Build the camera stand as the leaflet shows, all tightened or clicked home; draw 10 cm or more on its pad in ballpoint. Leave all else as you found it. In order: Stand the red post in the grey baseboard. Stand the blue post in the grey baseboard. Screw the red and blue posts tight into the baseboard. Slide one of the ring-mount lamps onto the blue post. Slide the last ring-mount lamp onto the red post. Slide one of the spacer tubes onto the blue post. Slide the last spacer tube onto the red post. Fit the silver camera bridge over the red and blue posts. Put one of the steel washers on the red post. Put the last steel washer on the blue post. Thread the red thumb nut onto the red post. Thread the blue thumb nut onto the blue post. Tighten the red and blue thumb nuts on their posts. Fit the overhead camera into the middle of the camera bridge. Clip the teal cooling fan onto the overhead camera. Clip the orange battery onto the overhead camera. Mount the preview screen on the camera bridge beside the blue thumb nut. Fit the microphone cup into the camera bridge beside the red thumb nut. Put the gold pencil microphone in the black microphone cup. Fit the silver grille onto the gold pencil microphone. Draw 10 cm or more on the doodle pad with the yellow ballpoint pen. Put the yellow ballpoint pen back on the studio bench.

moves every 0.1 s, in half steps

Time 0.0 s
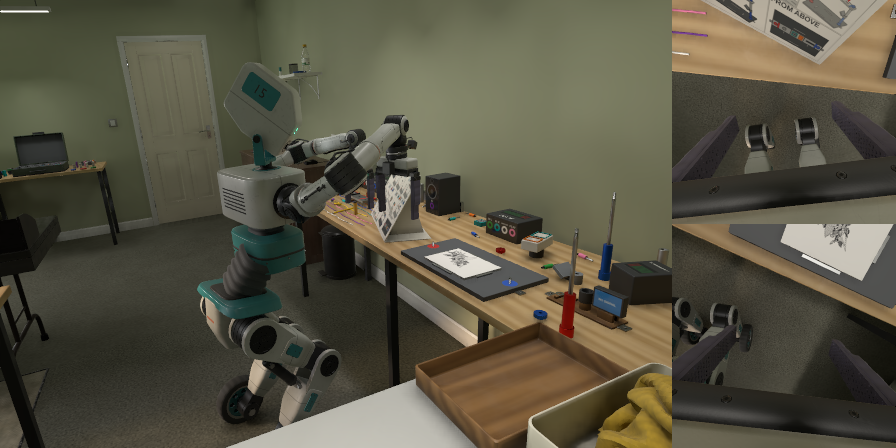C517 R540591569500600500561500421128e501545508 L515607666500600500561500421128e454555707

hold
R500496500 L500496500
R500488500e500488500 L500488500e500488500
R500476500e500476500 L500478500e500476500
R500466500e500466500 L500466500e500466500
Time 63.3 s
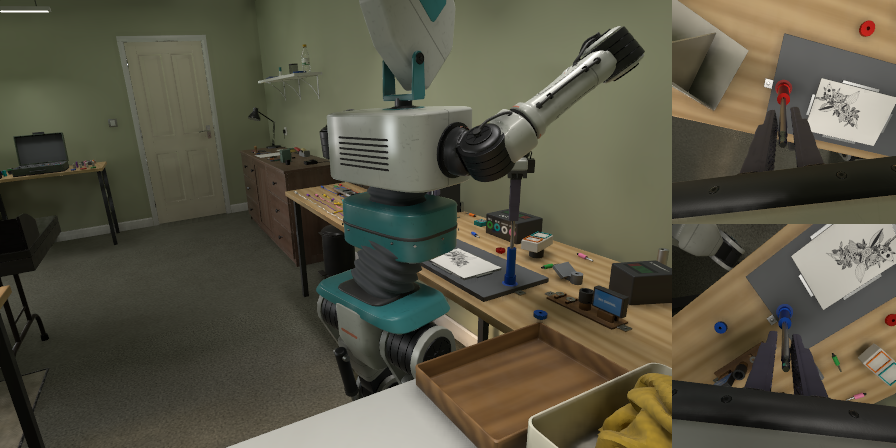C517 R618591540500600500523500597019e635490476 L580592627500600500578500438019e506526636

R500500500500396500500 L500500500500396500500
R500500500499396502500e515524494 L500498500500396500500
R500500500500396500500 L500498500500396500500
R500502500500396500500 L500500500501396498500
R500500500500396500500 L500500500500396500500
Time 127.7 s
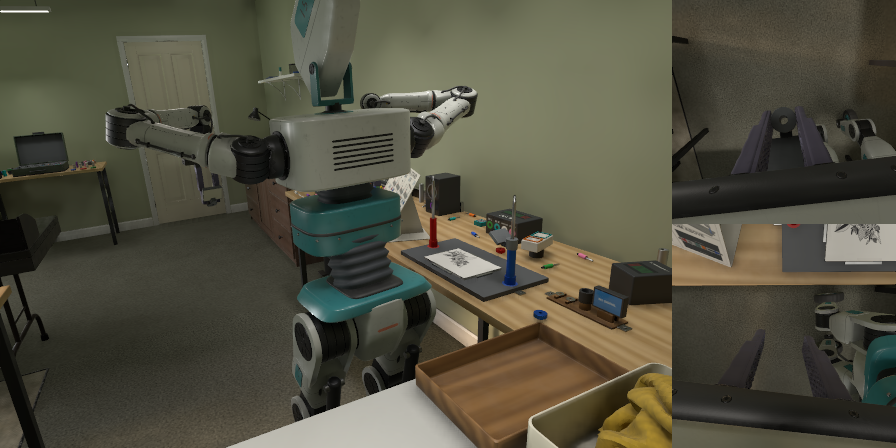C517 R526575611500600500525500403051e601512612 L393575583499600501587500549031e373509510

L499500502498500499500 B487500500
B494500499
B499500495
B501500488
B501500480
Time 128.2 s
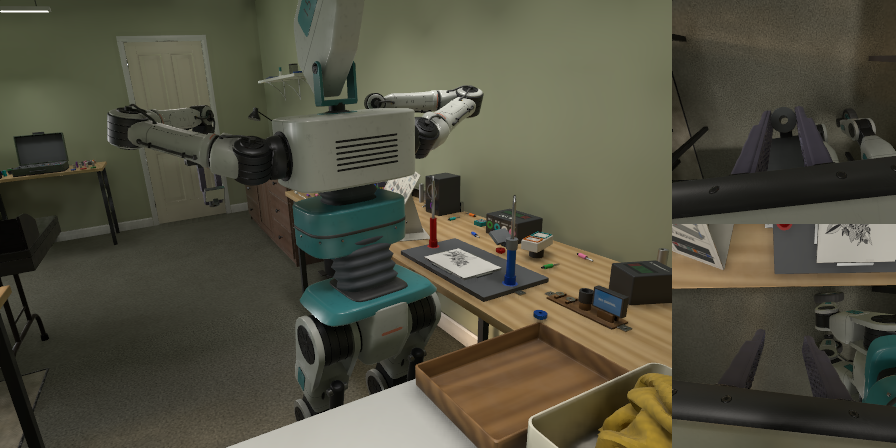C517 R530575607500600500524500403051e604512607 L396575581500600500588500547031e374509510

L502500501 B500500471
B499500463
R503500499 L502500501 B499500455
B500500448
B500500442
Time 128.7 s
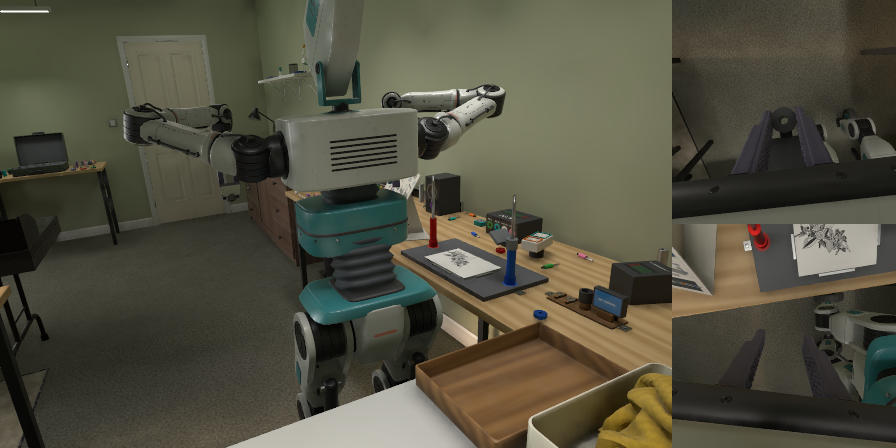C517 R544575602500600500509500400051e618512591 L408575597500600500594500533031e375509530

L501500503 B500500436
B500500431
B500500427
B500500424
B500500421
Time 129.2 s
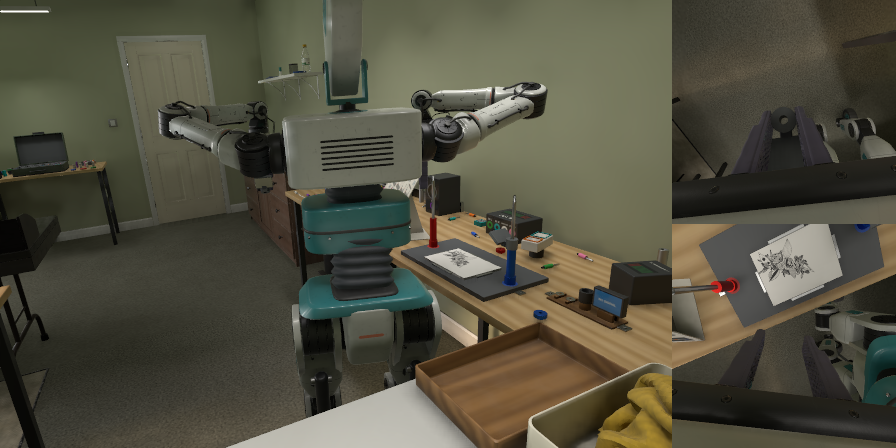C517 R564575591500600500485500401051e635512559 L431575618500600500599500510031e385509564

B500500419
B500500419
B500500419
R500500498 B500500420
B500500423
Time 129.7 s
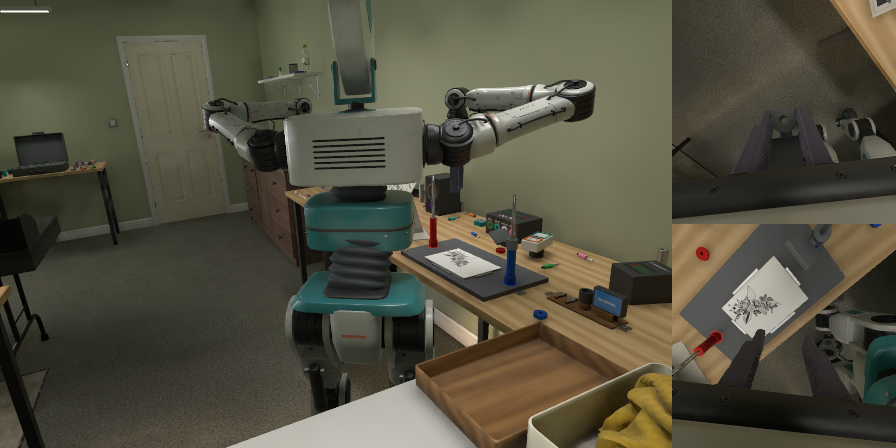C517 R587575567500600500453500412051e643512517 L471575637499600500597500476031e407509599

B500500426
B500500430
B500500434
B500500439
B500500446
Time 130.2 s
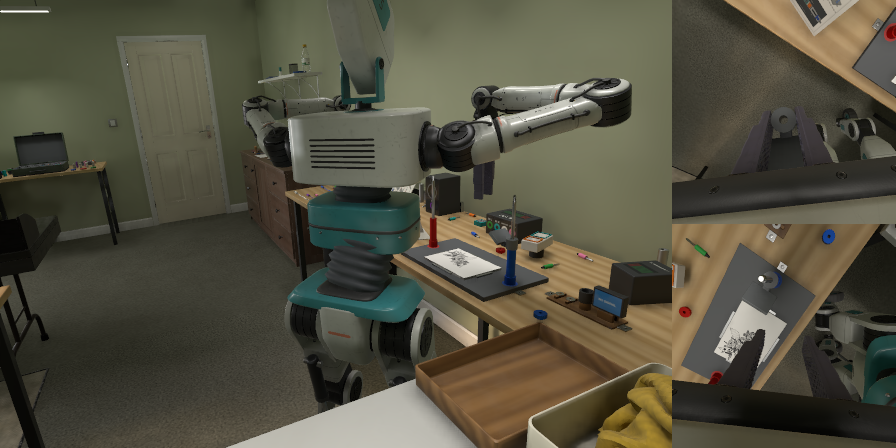C517 R598575546500600500433500426051e639512481 L502575642499600500589501454031e433509622

R501500502 B500500453
B500500460
R498500501 B500500468
L497500500 B500500476
B500500485
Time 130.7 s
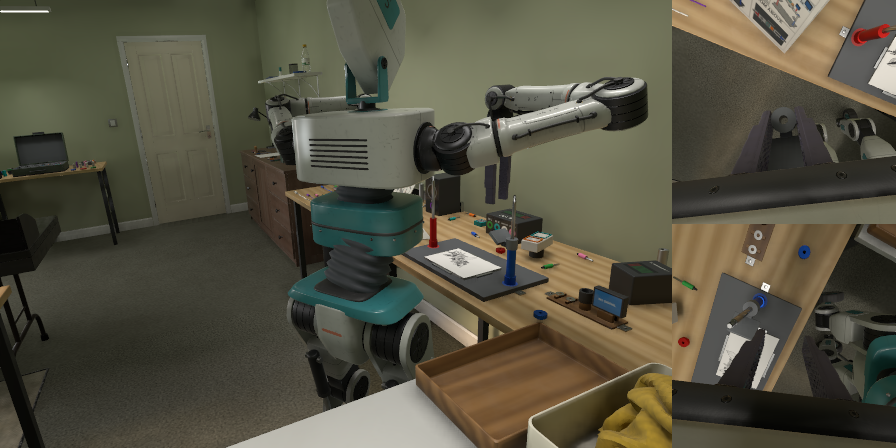C517 R602575532500600500422500437051e634512463 L522575641499600500580501440031e449509631

R500500503 B500500493
L498498501
R500500500
L500500500
hold
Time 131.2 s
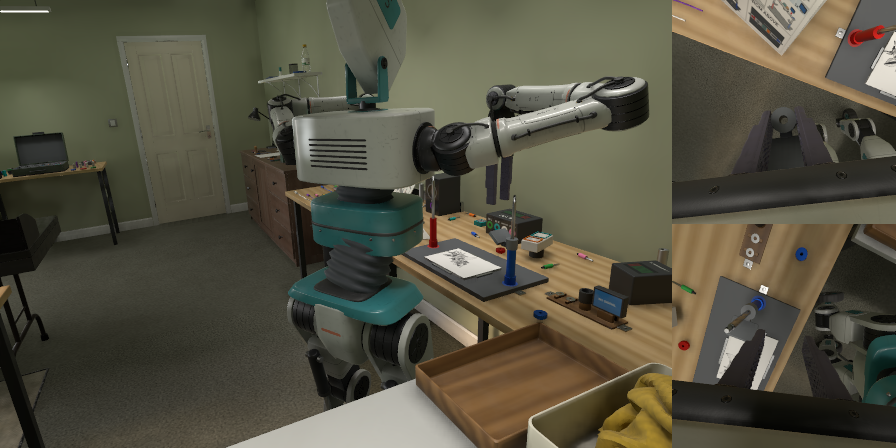C517 R602575530500600500421500439051e633512462 L524575641500600500579500439031e450509632

hold
L512496499503494500500
L523490494507486502500
L539484492510478503500
L550482489512474503500
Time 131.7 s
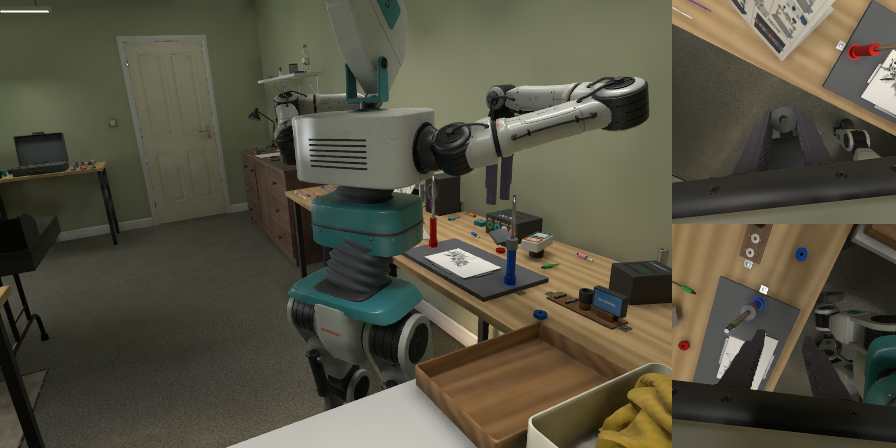C517 R602575530500600500421500439051e633512462 L531572640498600506586505449031e456507632

L555482490512470503500
L557482488514468502500
L559484487516468500500
L559488487516470500500
L559494487517470499500e575474479
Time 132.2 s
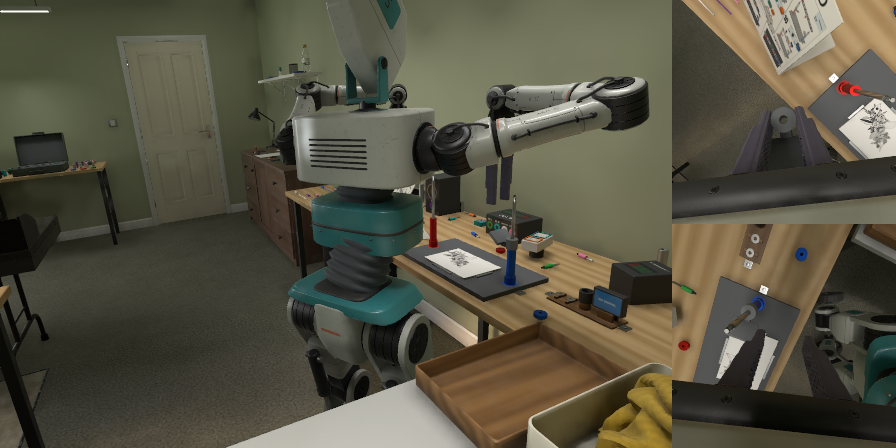C517 R602575530500600500421500439051e633512462 L545569637493598517596512475031e475500630

L561498488517470499500
L561498488516470498500
L560500486518470496500
L561498488519470495500
L561498488519470495500
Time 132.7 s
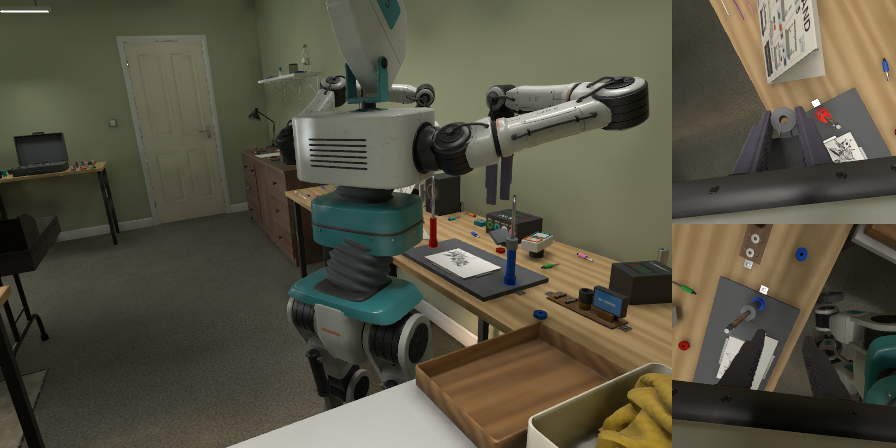C517 R602575530500600500421500439051e633512462 L564568633487594531599511509031e496497622

L560498486518470494500
L559498487518472494500
L557498488518474494500
L553500489517476492500
L537504492513480495500
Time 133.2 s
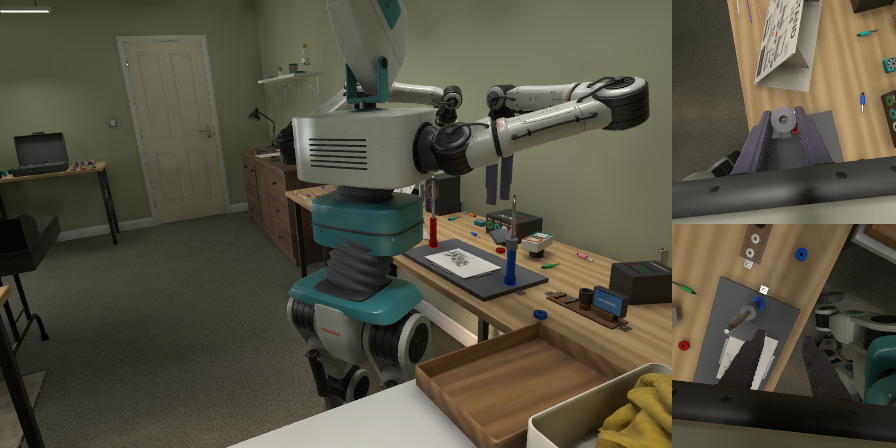C517 R602575530500600500421500439051e633512462 L579568630482589542593502535031e515499610

L518508496509488495500
L507508499505494496500
hold
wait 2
L499502498
L499506498501502502500
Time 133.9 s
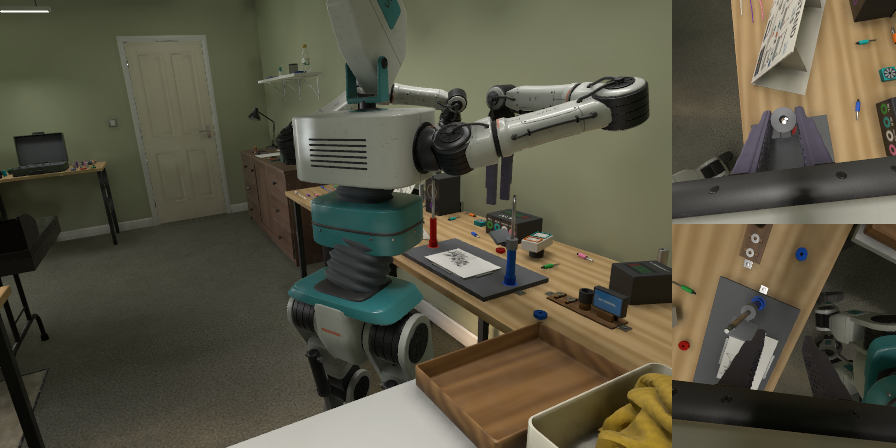C517 R602575530500600500421500439051e633512462 L580569629482588544592500540031e518500608

L499508498
L499510498500500503500
L499510498
L500510500
L500510500
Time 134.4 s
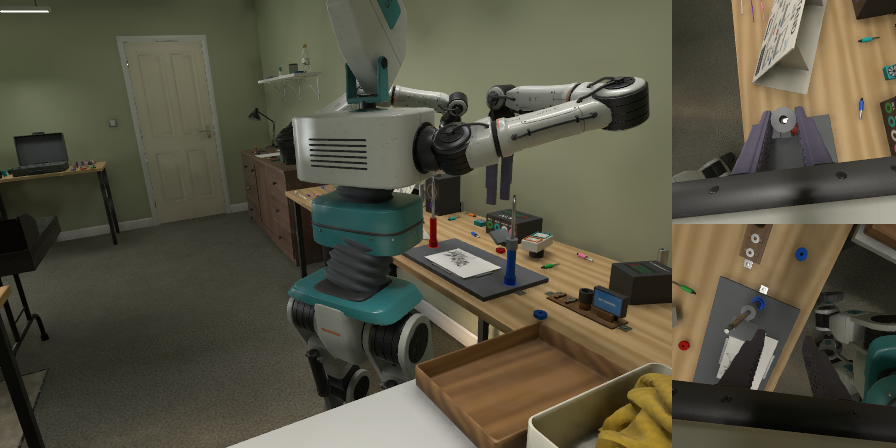C517 R602575530500600500421500439051e633512462 L580572629480588544592501539031e519501608

L500510500
L500510500
L500510500
L500510500
L500510500
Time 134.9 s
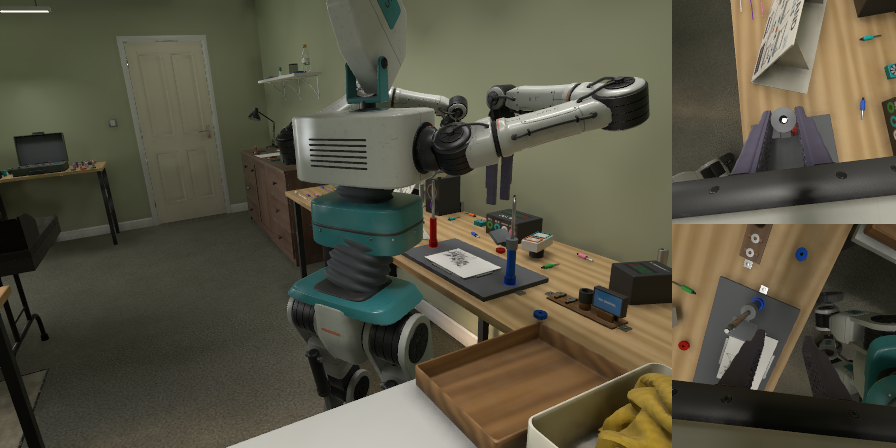C517 R602575530500600500421500439051e633512462 L580575629480588544592501539031e520503608

L500510500
L500510500
L500506500
L500502500
hold
hold
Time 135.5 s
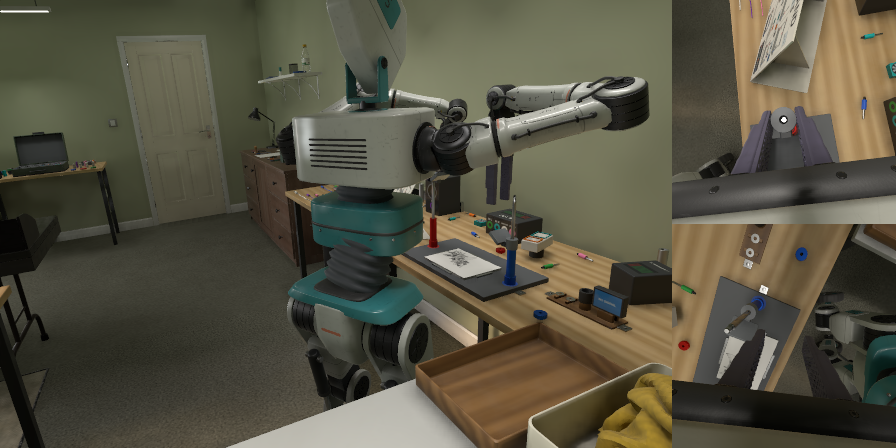C517 R602575530500600500421500439051e633512462 L580577629480588544592501539031e520503609

L500518500
L500540500
L500558500e508520501
L502566499
L500568497502502499500
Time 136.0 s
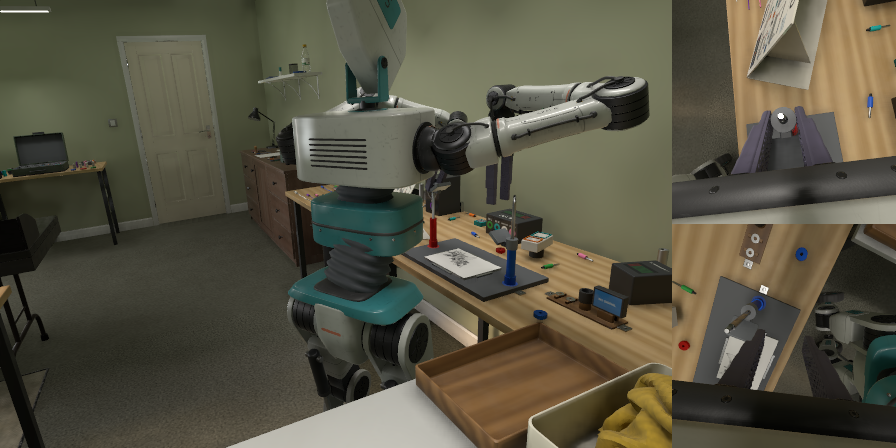C517 R602575530500600500421500439051e633512462 L580588629480587544592501539031e522508609

L500570497
L500572497
L500568497
L500556497
L500544497499500498500
